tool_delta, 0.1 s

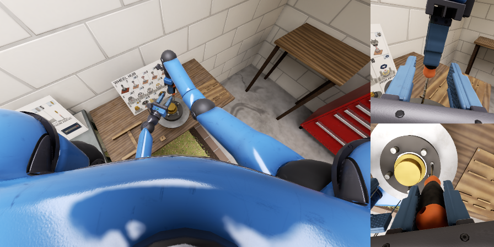R -82 645 526, -1 100 0, 38 0 93, 33. L -115 638 456, 42 1 91, 91 0 -42, 46. Base. Camera 917, 0 92 40, 100 0 0

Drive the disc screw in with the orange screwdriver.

R500500500501500443467 L500500500 B500500500
